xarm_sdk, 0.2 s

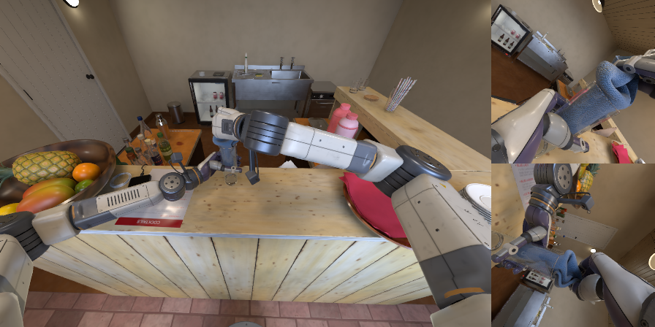R 578 56 1329, 90 -12 -42, 13 99 0, 0, tips 13 50 122, 15 70 125, 6 45 63, -10 43 56, -22 42 51. L 566 47 1202, 9 -99 -7, -100 -9 0, 37, tips 15 -3 127, 20 -59 126, 4 -51 124, -13 -58 122, -28 -73 110. Base. Head 2 42. Camera 133 3 1583, 74 3 -67, 3 -100 0
right.set_servo_cartesian([578.1, 56.4, 1328.7, -179.6, 65.4, 172.9])
right.set_gripper_position(0)
right.move_thumb(13.4, 50.1, 121.8)
right.move_index(15.0, 69.9, 125.4)
right.move_middle(6.1, 44.7, 62.6)
right.move_ring(-9.9, 43.3, 55.7)
right.move_little(-21.8, 42.1, 50.9)
left.set_servo_cartesian([566.3, 47.0, 1201.7, 177.3, -86.0, -82.1])
left.set_gripper_position(329)
left.move_thumb(15.1, -3.0, 126.5)
left.move_index(20.2, -59.2, 125.7)
left.move_middle(4.3, -51.2, 123.9)
left.move_ring(-12.6, -57.8, 121.6)
left.move_little(-27.7, -73.2, 109.5)
base.move(0.0, 0.0, 0.0)
head.move(2.0, 42.0)

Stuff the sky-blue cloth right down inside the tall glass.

right.set_servo_cartesian([575.6, 57.1, 1322.6, -180.5, 61.3, 172.1])
right.move_thumb(17.6, 67.8, 112.7)
right.move_index(18.8, 44.8, 117.1)
right.move_middle(6.1, 44.7, 63.0)
right.move_ring(-10.3, 42.9, 55.7)
right.move_little(-21.4, 42.0, 51.1)
left.set_servo_cartesian([566.2, 47.1, 1201.5, 178.0, -86.1, -82.8])
left.set_gripper_position(200)
left.move_thumb(15.0, -12.0, 127.5)
left.move_index(19.9, -48.9, 122.6)
left.move_middle(4.3, -49.9, 123.3)
left.move_ring(-12.4, -55.9, 120.8)
left.move_little(-27.6, -73.5, 109.5)
base.move(-0.1, 0.0, 0.0)
